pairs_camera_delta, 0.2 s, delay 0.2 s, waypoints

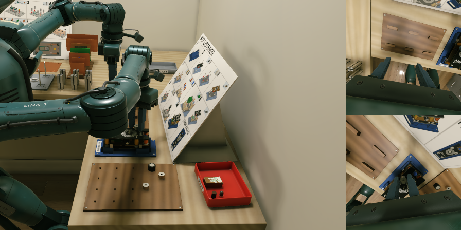R -106 29 1060, -7 89 46, 87 28 -40, 21. L -200 -126 1199, -7 88 46, 8 46 -88, 68. Base. Camera 584, 7 -89 -46

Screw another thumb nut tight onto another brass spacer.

R: position x=+0 y=+0 z=+0 rotation rx=+0.0 ry=-0.1 rz=-0.1 | L: position x=+1 y=+0 z=-1 rotation rx=+0.0 ry=-0.7 rz=-0.4 | base forward=+0 left=+0 turn_left=+0.0
